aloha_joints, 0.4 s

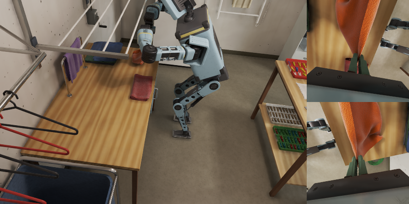R joints 128 35 -90 116 98 -91 -9, 437 -116 945, 1 0 -100, 100 0 1, 6. L joints 126 33 -88 115 96 -93 -7, 440 107 944, 2 0 -100, -100 -1 -1, 6. Torso joints 370. Base. Camera 223 1768 1994, 5 -73 -69, -99 -12 6
[2.197, 0.573, -1.535, 2.002, 1.678, -1.616, -0.126, 0.06, 2.238, 0.604, -1.577, 2.024, 1.702, -1.582, -0.150, 0.06, 0.370, 0.000, 0.000, 0.000]

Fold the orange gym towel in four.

[2.218, 0.597, -1.492, 2.192, 1.740, -1.627, 0.041, 0.07, 2.276, 0.635, -1.556, 2.220, 1.761, -1.578, 0.021, 0.06, 0.371, 0.000, 0.000, 0.000]
